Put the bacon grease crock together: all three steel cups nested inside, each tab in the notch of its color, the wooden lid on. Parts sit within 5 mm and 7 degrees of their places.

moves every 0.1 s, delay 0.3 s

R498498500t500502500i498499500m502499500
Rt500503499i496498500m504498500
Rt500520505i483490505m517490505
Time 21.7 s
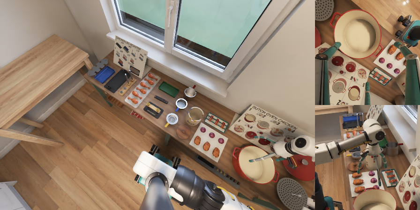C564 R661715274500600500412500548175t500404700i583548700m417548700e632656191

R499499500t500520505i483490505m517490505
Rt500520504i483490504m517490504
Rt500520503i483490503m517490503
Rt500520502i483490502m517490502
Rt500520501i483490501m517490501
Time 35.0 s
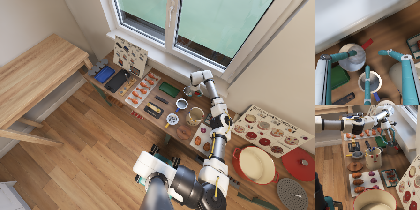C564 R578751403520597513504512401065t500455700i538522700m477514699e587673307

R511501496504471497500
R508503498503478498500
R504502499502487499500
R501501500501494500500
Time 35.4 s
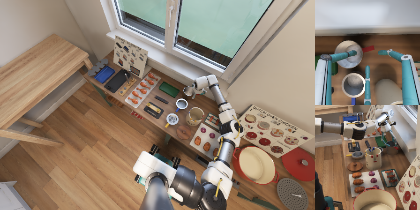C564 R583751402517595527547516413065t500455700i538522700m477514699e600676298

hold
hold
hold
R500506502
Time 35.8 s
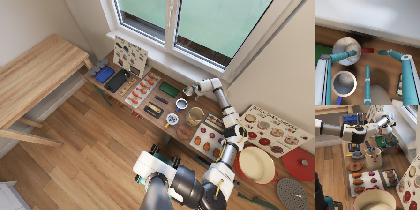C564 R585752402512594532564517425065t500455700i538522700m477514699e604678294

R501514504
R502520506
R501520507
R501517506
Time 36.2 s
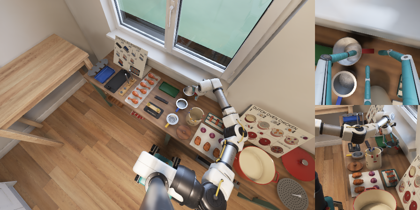C564 R585753403512594532564518425065t500455700i538522700m477514699e604678294

R501513504
R500508502
hold
hold
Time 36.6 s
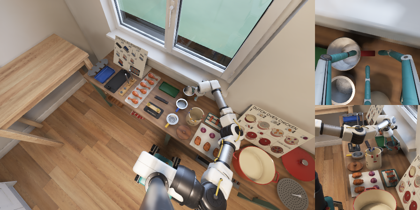C564 R586760405512594532564518425065t500455700i538522700m477514699e601681295

hold
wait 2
Rt500512501i489494501
Rt500511501
Rt500512500i489494500
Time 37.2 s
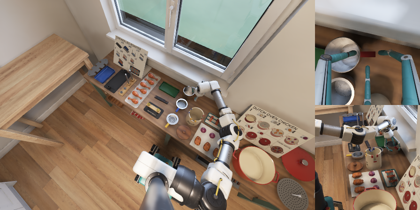C564 R587762405512594532564518425065t500455700i538522700m477514699e600682296

Rt500512500i489493500
Rt500513499i488493499
Rt500511499i490491499
Rt500508499i491489498
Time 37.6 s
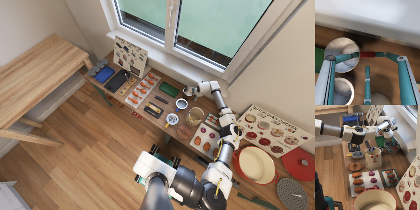C564 R587762405512594532564518425050t500467701i529517701m477514699e600682296

Ri492488498
hold
Rt500509498
hold
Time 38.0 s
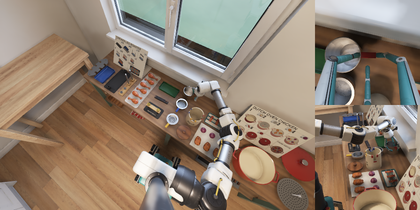C564 R587761406512594532564518425048t500470702i527519702m477514699e600682296

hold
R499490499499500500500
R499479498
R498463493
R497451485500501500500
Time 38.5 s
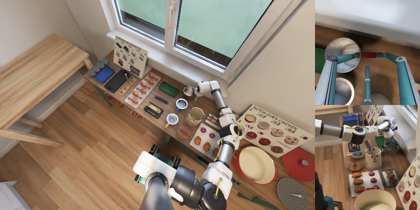C564 R587761406512594532564518425048t500470701i527519702m477514699e600682296

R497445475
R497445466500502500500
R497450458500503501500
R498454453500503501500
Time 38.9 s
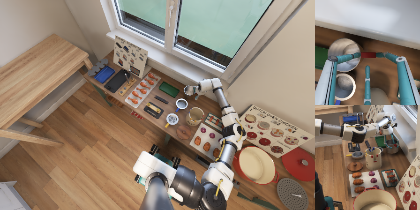C564 R586752403512594532564517425048t500470701i527519702m477514699e603677294

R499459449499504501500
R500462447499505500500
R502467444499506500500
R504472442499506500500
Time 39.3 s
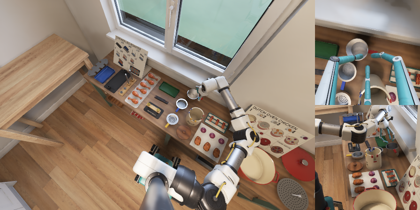C564 R586734390513594532561518423033t500478700i519508700m477514699e614671286

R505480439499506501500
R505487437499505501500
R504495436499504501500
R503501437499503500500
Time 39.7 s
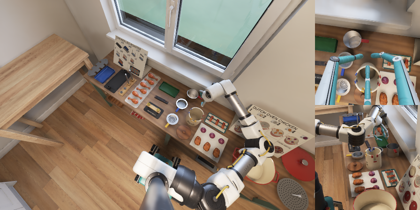C564 R587722371515594532557518420033t500478700i519508700m477514699e624666274

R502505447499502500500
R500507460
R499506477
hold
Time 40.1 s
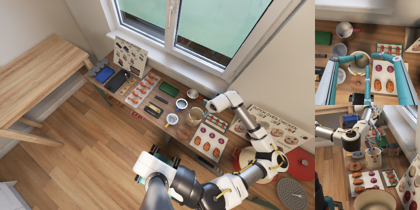C564 R589719350516594531552519417033t500478700i519508700m477514699e632666258

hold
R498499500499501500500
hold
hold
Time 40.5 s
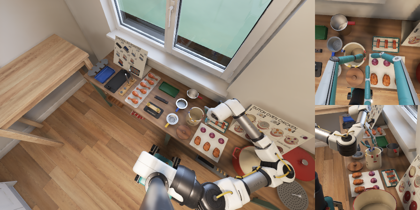C564 R589722340516594531551519416033t500478700i519508700m477514699e634666251

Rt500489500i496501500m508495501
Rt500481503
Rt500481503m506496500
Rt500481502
